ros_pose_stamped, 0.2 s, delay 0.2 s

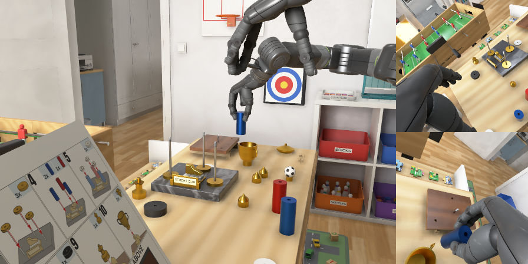R 413 -493 889, 0 0 -100, 60 -80 0, 20, tips 16 28 124, 23 61 125, 6 65 125, -10 41 57, -21 40 52. L 449 25 1081, -9 -11 -99, -82 58 0, 96, tips 15 12 123, 21 -106 124, 4 -106 125, -13 -107 122, -28 -104 102. Base. Camera 596 604 1125, -4 -97 -25, -100 5 0
right_pose: {position: {x: 0.4129, y: -0.4932, z: 0.8895}, orientation: {x: 0.948, y: 0.318, z: 0.002, w: 0.000}}
right_gripper: {position: 0.0201}
right_thumb: {thumb_x: 0.0155, thumb_y: 0.0280, thumb_z: 0.1242}
right_index: {index_x: 0.0234, index_y: 0.0613, index_z: 0.1252}
right_middle: {middle_x: 0.0062, middle_y: 0.0647, middle_z: 0.1250}
right_ring: {ring_x: -0.0097, ring_y: 0.0409, ring_z: 0.0572}
right_little: {little_x: -0.0215, little_y: 0.0405, little_z: 0.0518}
left_pose: {position: {x: 0.4485, y: 0.0247, z: 1.0807}, orientation: {x: 0.459, y: -0.886, z: 0.030, w: 0.064}}
left_gripper: {position: 0.0960}
left_thumb: {thumb_x: 0.0151, thumb_y: 0.0120, thumb_z: 0.1231}
left_index: {index_x: 0.0211, index_y: -0.1057, index_z: 0.1242}
left_middle: {middle_x: 0.0040, middle_y: -0.1062, middle_z: 0.1253}
left_ring: {ring_x: -0.0125, ring_y: -0.1069, ring_z: 0.1216}
left_little: {little_x: -0.0281, little_y: -0.1044, little_z: 0.1022}
base: {forward: 0.0000, left: 0.0000, turn_left: 0.000}

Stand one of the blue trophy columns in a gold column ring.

right_pose: {position: {x: 0.4896, y: -0.4252, z: 0.9281}, orientation: {x: 0.946, y: 0.325, z: 0.001, w: -0.001}}
right_gripper: {position: 0.0048}
right_thumb: {thumb_x: 0.0171, thumb_y: 0.0544, thumb_z: 0.1142}
right_index: {index_x: 0.0215, index_y: 0.0484, index_z: 0.1203}
right_middle: {middle_x: 0.0059, middle_y: 0.0507, middle_z: 0.1190}
right_ring: {ring_x: -0.0106, ring_y: 0.0421, ring_z: 0.0559}
right_little: {little_x: -0.0212, little_y: 0.0406, little_z: 0.0514}
left_pose: {position: {x: 0.4489, y: 0.0247, z: 1.0805}, orientation: {x: 0.459, y: -0.886, z: 0.030, w: 0.064}}
base: {forward: 0.0000, left: -0.0001, turn_left: 0.000}
